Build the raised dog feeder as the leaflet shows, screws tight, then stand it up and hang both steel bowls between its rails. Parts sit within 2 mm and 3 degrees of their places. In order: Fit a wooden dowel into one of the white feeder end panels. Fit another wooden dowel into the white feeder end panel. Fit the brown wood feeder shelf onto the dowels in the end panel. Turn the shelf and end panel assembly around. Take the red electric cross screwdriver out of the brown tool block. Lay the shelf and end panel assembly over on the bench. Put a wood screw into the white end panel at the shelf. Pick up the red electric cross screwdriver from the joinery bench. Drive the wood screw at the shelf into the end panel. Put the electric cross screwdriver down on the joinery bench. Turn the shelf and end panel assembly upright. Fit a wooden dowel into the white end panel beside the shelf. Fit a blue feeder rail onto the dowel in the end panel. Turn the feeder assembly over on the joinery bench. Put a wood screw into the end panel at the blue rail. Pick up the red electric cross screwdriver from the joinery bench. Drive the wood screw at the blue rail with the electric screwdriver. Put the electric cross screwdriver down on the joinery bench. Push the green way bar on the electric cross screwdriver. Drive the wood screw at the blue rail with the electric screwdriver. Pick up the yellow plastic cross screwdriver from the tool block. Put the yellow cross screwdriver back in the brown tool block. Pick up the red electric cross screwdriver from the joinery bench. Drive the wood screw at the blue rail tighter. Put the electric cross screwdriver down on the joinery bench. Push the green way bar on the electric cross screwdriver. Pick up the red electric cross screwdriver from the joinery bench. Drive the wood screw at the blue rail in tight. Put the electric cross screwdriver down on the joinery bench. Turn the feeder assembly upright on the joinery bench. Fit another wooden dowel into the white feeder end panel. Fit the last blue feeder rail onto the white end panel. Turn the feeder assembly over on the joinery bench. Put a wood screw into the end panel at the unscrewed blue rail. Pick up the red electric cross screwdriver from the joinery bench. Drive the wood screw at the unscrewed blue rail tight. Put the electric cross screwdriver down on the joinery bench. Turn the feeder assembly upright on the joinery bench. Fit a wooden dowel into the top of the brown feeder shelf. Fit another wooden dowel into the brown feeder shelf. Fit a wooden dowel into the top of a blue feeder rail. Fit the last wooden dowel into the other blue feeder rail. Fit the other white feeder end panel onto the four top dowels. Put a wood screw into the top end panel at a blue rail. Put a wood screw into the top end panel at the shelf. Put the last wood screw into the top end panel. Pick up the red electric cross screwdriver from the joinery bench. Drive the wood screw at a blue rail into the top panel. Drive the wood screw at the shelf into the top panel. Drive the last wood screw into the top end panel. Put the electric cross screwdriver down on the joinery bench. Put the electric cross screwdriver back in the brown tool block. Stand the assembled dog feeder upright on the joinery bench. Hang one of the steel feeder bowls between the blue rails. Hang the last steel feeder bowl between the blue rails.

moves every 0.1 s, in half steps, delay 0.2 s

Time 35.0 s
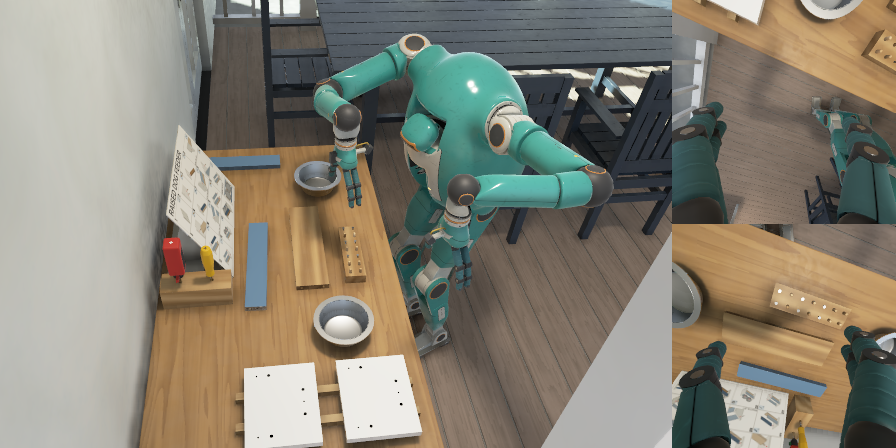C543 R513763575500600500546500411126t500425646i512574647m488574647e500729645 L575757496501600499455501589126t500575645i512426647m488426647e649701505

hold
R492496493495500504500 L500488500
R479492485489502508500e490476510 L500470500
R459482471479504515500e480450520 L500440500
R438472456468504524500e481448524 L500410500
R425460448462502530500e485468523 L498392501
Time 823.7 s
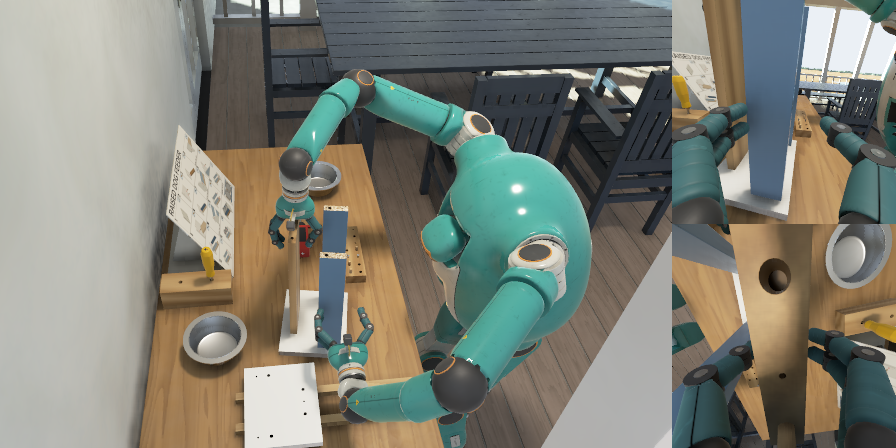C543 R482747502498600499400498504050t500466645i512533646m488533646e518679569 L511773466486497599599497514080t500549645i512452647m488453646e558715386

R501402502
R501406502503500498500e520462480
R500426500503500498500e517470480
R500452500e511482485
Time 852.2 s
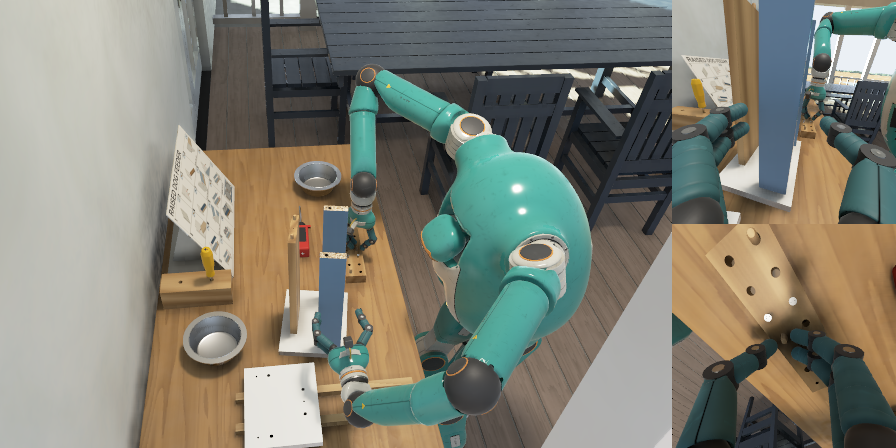C543 R526808561499600500409500541014t500484645i512515646m488516647e531701618 L509769460481498598598496519080t500549645i512452647m488453646e562711383

Rt500504500i500496500m500494499
Rm500494499
Rt500504500i500496500m500495500
Rt500504500i500496500m500496500
Rt500504500i500496500m500496500
Rt500504500i500496500m500495500
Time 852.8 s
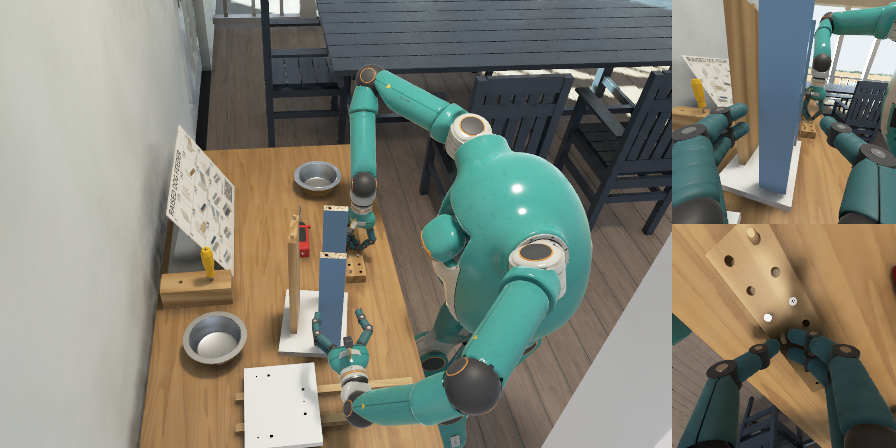C543 R526808561499600500409500541006t500488645i512512646m488511646e531702618 L509769460481498598598496519080t500549645i512452647m488453646e562711383

Rt500499500i500501500m500496500
Rt500500499i500499500m500501500
hold
Rt500502500i500498500m500501500
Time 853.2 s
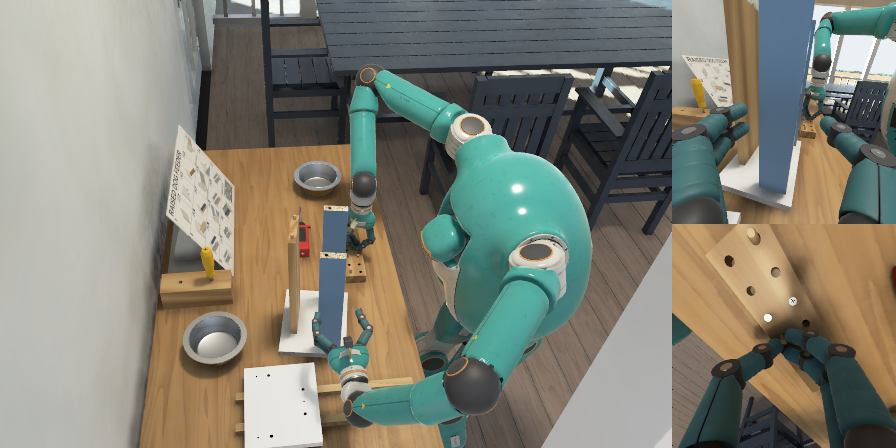C543 R526808561499600500409499541000t500490646i512510647m488506646e531701618 L509769460481498598598496519080t500549645i512452647m488453646e562711383

Ri500498499
hold
hold
R500498500
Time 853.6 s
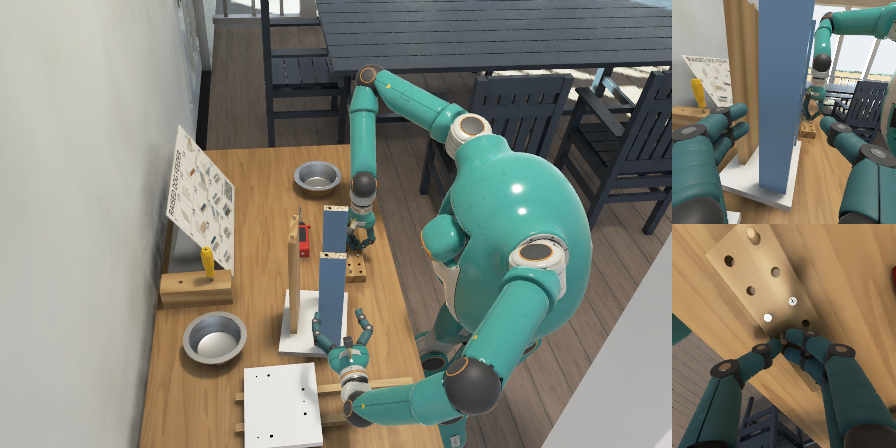C543 R526808561499600500409499541001t500490645i512510647m488507646e531701618 L509769460481498598598496519080t500549645i512452647m488453646e562711383

R500496500
R500492500
R500488500
R500482500
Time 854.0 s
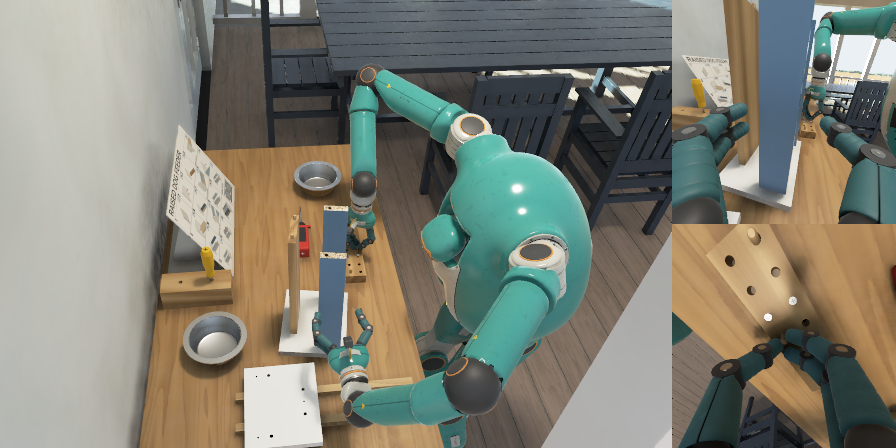C543 R526807561499600500409499541001t500490646i512510647m488507646e531701618 L509769460481498598598496519080t500549645i512452647m488453646e562711383

R500480500
R500482500e503482498
R500486500e501484494
R499490498502500499500e501492502
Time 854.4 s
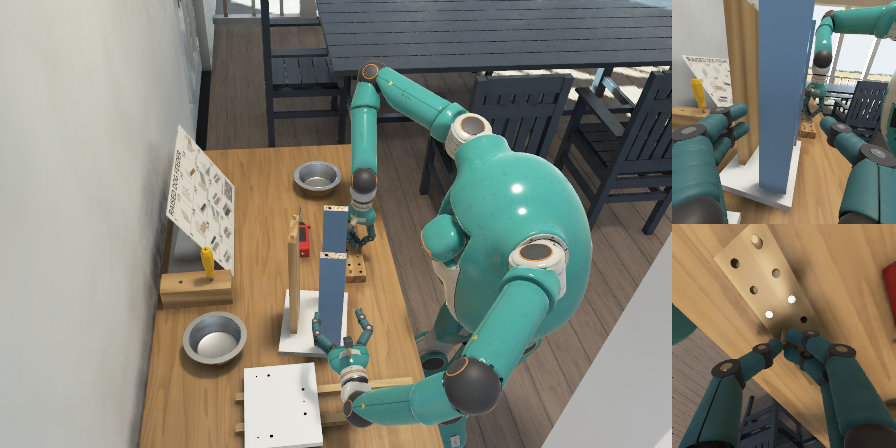C543 R526804561499600500409499541001t500490646i512510647m488507646e532699619 L509769460481498598598496519080t500549645i512452647m488453646e562711383

hold
L500500500
hold
hold
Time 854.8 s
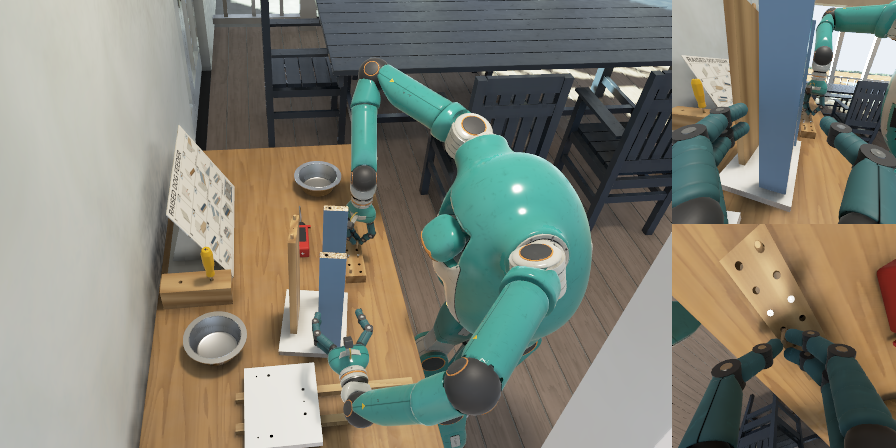C543 R525802561500600501409500541001t500490646i512509647m488507646e532697619 L509769460481498598598496519080t500549645i512452647m488453646e562711383

R500496500
R500488500
R500474500
R499460498
R491444492500506500500
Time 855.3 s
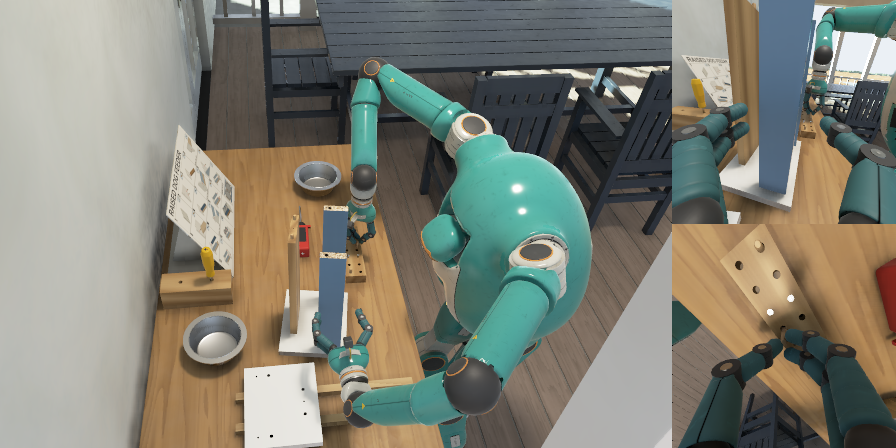C543 R525801561500600501409500541001t500490646i512509647m488507646e533697619 L509769460481498598598496519080t500549645i512452647m488453646e562711383

R479430485500512500500e514458499
R470420480499518498500e512454493
R463414473499524498500
R460412470500526500500
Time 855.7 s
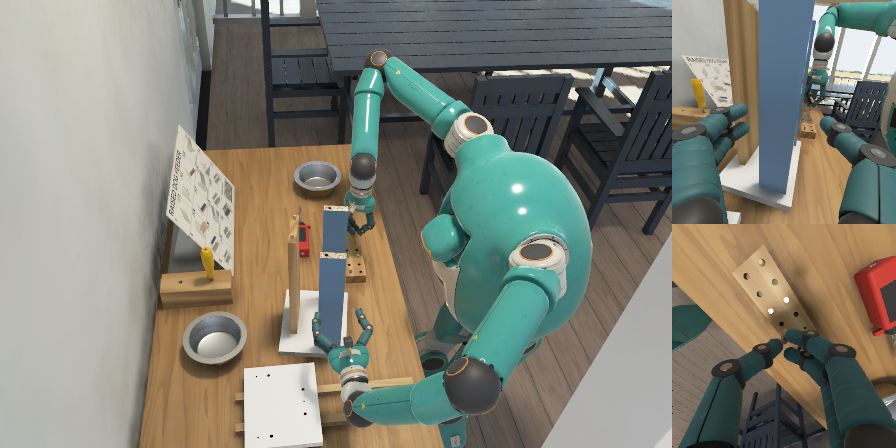C543 R523789559499600501411499545001t500490646i512509647m488507646e536690621 L509769460481498598598496519080t500549645i512452647m488453646e562711383

R462412468500526500500
R470412465500524500500
R479412461500522500500e500458473
R487408455500520500500e499456468
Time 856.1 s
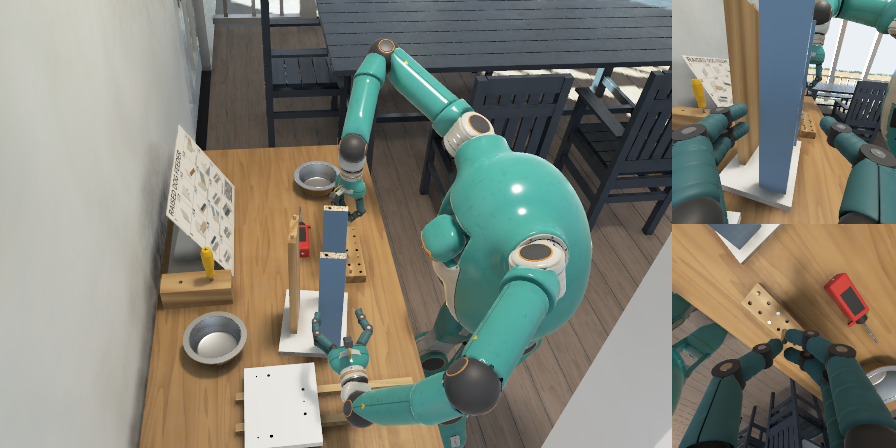C543 R515770553500600500420500561001t500490646i512509647m488507646e537681618 L509769460481498598598496519080t500549645i512452647m488453646e562711383

R493408453500520500500e501456467
R497412452502518499500
R499410451500518500500
R497410452500518500500
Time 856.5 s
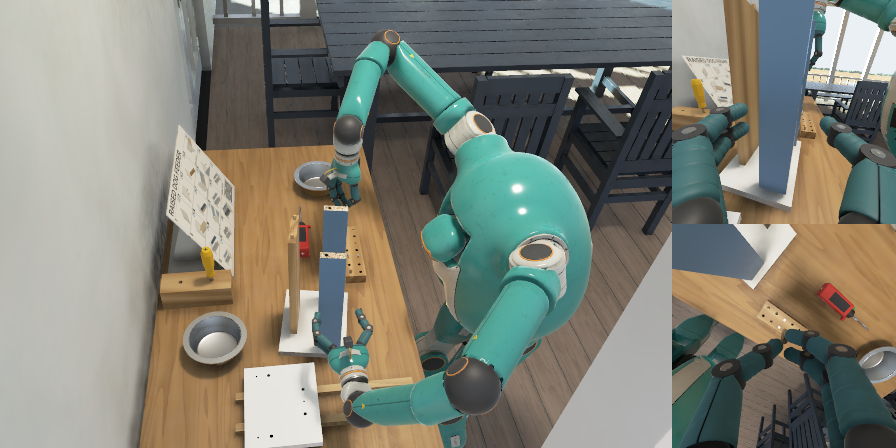C543 R512748542500600500432500574001t500490646i512509647m488507646e537670609 L509769460481498598598496519080t500549645i512452647m488453646e562711383

R497408452500518500500
R499408451500518500500e504458455
R498412450500518500500e508454450
R495418446500518500500
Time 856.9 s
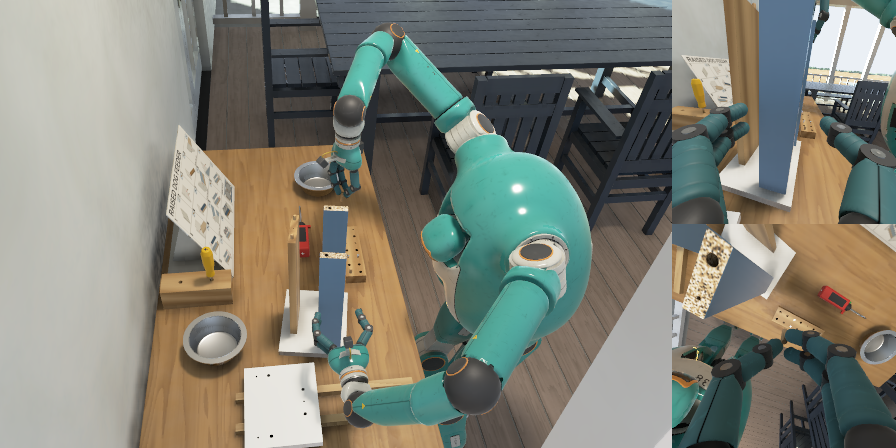C543 R512730533500600500441500581001t500490646i512509647m488507646e537664603 L509769460481498598598496519080t500549645i512452647m488453646e562711383

R492430439500518500500
R489456424500518500500
R487476411500518500500
R483490403500518500500e486488403
